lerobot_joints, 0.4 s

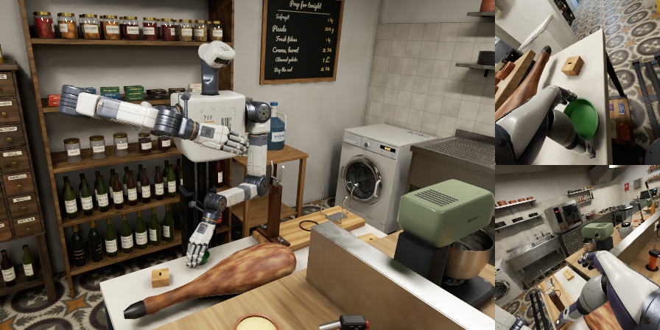R joints 135 62 -130 118 -9 34 170, 430 -91 512, -40 72 -56, 81 57 14, 96, tips 16 -12 123, 21 106 124, 4 106 125, -12 107 121, -28 104 102. L joints 5 0 -61 97 1 -63 5, 307 -167 19, 0 0 -100, -55 84 0, 96, tips 15 12 123, 21 -105 124, 4 -106 125, -12 -107 121, -28 -105 102. Torso joints 818. Base. Camera 1429 -593 841, -82 46 -34, 49 87 3
{"right_j1.pos": 135.1, "right_j2.pos": 62.1, "right_j3.pos": -130.1, "right_j4.pos": 118.0, "right_j5.pos": -9.3, "right_j6.pos": 33.9, "right_j7.pos": 169.9, "right_grip.pos": 100, "right_thumb_x.pos": 15.6, "right_thumb_y.pos": -12.1, "right_thumb_z.pos": 122.9, "right_index_x.pos": 21.1, "right_index_y.pos": 105.7, "right_index_z.pos": 123.9, "right_middle_x.pos": 4.1, "right_middle_y.pos": 106.1, "right_middle_z.pos": 125.3, "right_ring_x.pos": -12.4, "right_ring_y.pos": 106.7, "right_ring_z.pos": 121.2, "right_little_x.pos": -27.8, "right_little_y.pos": 104.2, "right_little_z.pos": 102.3, "left_j1.pos": 5.0, "left_j2.pos": 0.1, "left_j3.pos": -60.9, "left_j4.pos": 97.3, "left_j5.pos": 1.3, "left_j6.pos": -62.7, "left_j7.pos": 5.5, "left_grip.pos": 100, "left_thumb_x.pos": 15.2, "left_thumb_y.pos": 11.9, "left_thumb_z.pos": 123.0, "left_index_x.pos": 20.6, "left_index_y.pos": -105.5, "left_index_z.pos": 124.3, "left_middle_x.pos": 4.1, "left_middle_y.pos": -106.3, "left_middle_z.pos": 125.4, "left_ring_x.pos": -12.3, "left_ring_y.pos": -106.6, "left_ring_z.pos": 121.4, "left_little_x.pos": -28.0, "left_little_y.pos": -104.7, "left_little_z.pos": 102.0, "t1.pos": 818.3, "forward.pos": 0.0, "left.pos": 0.0, "turn_left.pos": 0.0}

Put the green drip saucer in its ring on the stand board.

{"right_j1.pos": 135.1, "right_j2.pos": 62.1, "right_j3.pos": -130.1, "right_j4.pos": 118.0, "right_j5.pos": -9.3, "right_j6.pos": 33.9, "right_j7.pos": 169.9, "right_grip.pos": 100, "right_thumb_x.pos": 15.8, "right_thumb_y.pos": -11.4, "right_thumb_z.pos": 123.2, "right_index_x.pos": 21.2, "right_index_y.pos": 105.5, "right_index_z.pos": 124.6, "right_middle_x.pos": 4.3, "right_middle_y.pos": 106.8, "right_middle_z.pos": 124.9, "right_ring_x.pos": -12.3, "right_ring_y.pos": 106.3, "right_ring_z.pos": 121.2, "right_little_x.pos": -27.7, "right_little_y.pos": 103.4, "right_little_z.pos": 102.5, "left_j1.pos": 5.0, "left_j2.pos": 0.2, "left_j3.pos": -60.9, "left_j4.pos": 97.2, "left_j5.pos": 1.2, "left_j6.pos": -62.5, "left_j7.pos": 5.5, "left_grip.pos": 88, "left_thumb_x.pos": 15.2, "left_thumb_y.pos": 1.9, "left_thumb_z.pos": 124.0, "left_index_x.pos": 20.5, "left_index_y.pos": -97.3, "left_index_z.pos": 125.6, "left_middle_x.pos": 4.1, "left_middle_y.pos": -97.6, "left_middle_z.pos": 125.5, "left_ring_x.pos": -12.3, "left_ring_y.pos": -97.2, "left_ring_z.pos": 121.5, "left_little_x.pos": -28.0, "left_little_y.pos": -97.1, "left_little_z.pos": 106.0, "t1.pos": 818.3, "forward.pos": 0.0, "left.pos": 0.1, "turn_left.pos": 0.0}
